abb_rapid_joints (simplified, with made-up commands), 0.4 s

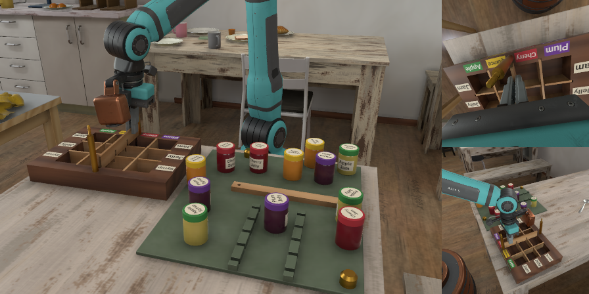R joints 14 1 112 -6 68 -22, 618 -161 78, -3 -9 -100, -18 98 -8, 4. Camera 1388 472 467, -82 -40 -42, -44 90 -1
MoveAbsJ [14.1,1.1,111.7,-5.8,67.6,-22.3], v10, fine, tool0;
g_MoveTo 3.8;

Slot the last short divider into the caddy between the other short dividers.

MoveAbsJ [16.0,2.0,111.4,-1.2,68.3,-26.1], v50, fine, tool0;
g_MoveTo 0.0;
